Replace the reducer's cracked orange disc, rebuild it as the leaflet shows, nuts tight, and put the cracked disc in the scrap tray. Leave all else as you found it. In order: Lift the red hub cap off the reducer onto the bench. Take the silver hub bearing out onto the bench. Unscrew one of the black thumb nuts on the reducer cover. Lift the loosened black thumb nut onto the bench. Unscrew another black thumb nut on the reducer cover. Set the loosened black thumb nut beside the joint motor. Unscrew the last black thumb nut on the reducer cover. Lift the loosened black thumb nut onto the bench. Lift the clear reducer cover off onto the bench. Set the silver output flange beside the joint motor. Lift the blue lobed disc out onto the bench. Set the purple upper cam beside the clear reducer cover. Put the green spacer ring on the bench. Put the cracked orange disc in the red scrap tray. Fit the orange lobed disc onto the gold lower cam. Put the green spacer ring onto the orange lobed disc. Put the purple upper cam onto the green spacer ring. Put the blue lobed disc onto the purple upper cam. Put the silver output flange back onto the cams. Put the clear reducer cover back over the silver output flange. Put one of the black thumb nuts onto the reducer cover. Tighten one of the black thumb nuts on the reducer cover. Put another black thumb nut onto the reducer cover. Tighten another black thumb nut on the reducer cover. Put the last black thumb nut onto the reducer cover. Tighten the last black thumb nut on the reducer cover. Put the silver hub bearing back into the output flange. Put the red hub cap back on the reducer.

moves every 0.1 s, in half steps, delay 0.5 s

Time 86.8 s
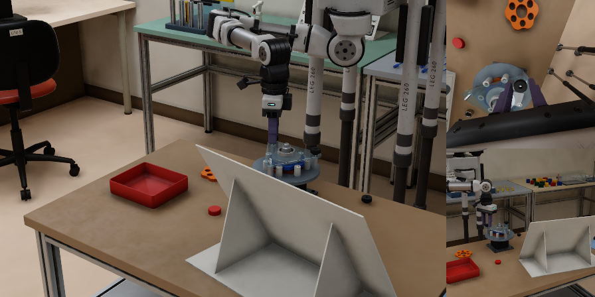C524 R533672654500600500529500596033e503616738

R500500500500628500500
R500500500500628500500
R498500501500628500500e510470500
R500500500500628500500e500502500
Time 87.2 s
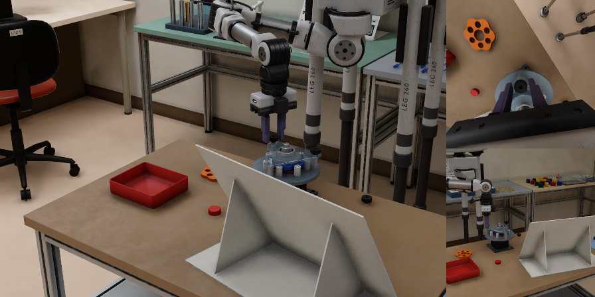C524 R533672653500600500593500536033e504609739

R501500502500628500500
R500502500500626500500e499506498
R500500500500628500500e498504501
R500500500500628500500
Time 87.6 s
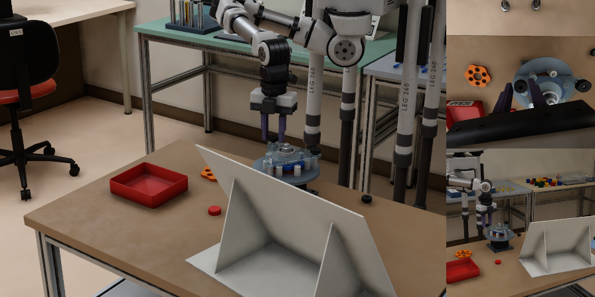C524 R533672653500600500587500450033e506602739

R500500500502624499467e508474497
R500500500502586499500
R500500500500540500500
hold
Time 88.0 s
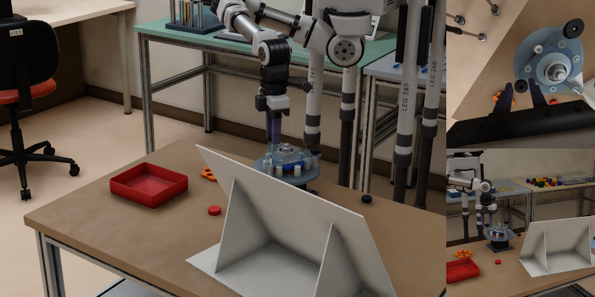C524 R533672654499600499515499401033e507601739

R500500500
hold
hold
hold
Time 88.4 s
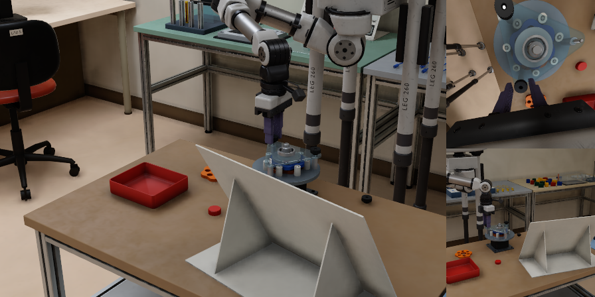C524 R533672654500600500440500420033e507598739

R500500500500450500500
R500500500500400500500
R500500500500374500500
R501500502500372500500e488542501
R501498502500372500500
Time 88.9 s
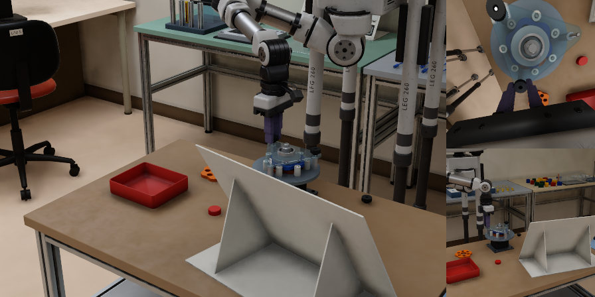C524 R533672654500600499436499423024e508597739

R501498502500372500500
R501498502500372500500
R501498502500372500500
R501498502500372500500
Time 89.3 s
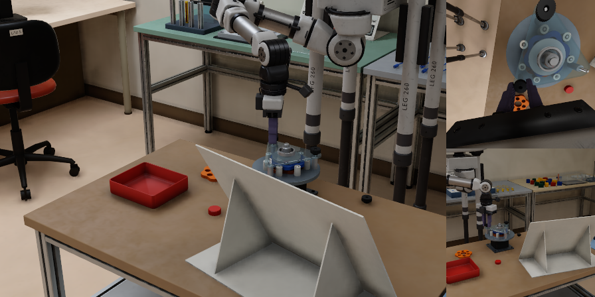C524 R533672653500600499498499400024e506602739

R501498502500372500500
R499498503500372500500
R499498503500372500500
R499498503500374500500
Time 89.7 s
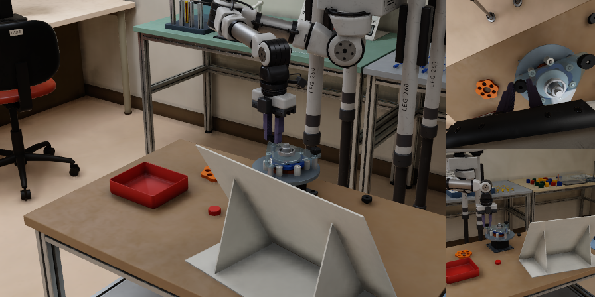C524 R533672653500600500577500436024e504609739

R499496503500374500500
R498496501500372500500
R498496501500372500500e496530498
R498496501500372500500
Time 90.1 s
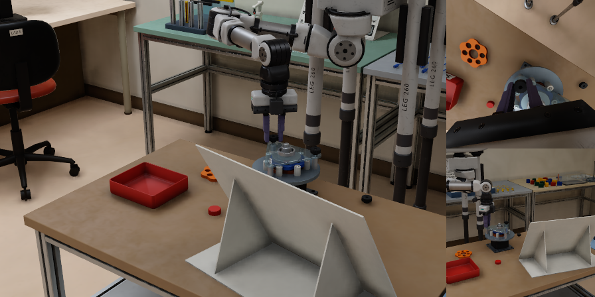C524 R533672653499600500598501520024e503615738

R498496501500372500500
R498496501500372500500
R498498501500372500500
R500500500502372499500e499490503
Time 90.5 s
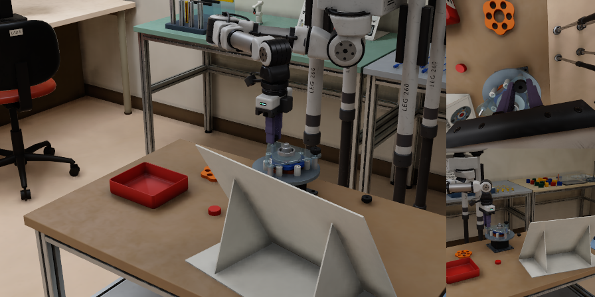C524 R533672653499600500546501589024e502620738

R500500500500374500500e501484502
R500498500500374500500
R500500500500380500500
R500500500500422500500
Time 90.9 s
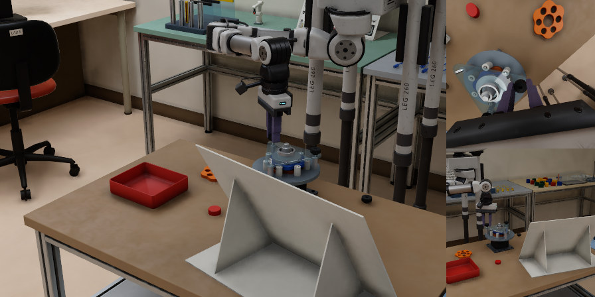C524 R533671654499600499459501591024e502625737

R500500500500468500500
hold
hold
R498478504
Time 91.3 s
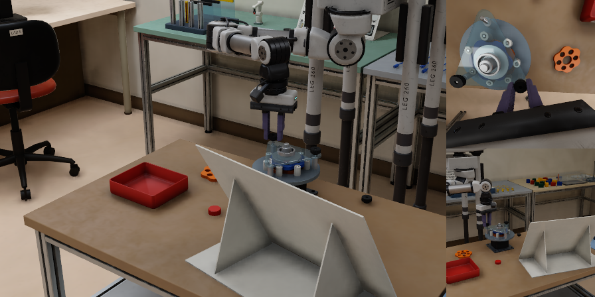C524 R533671654500600499403500525024e502624737

R496460512500508500500
R490468536500538500500
R485494559500572500500
R477516576500598500500
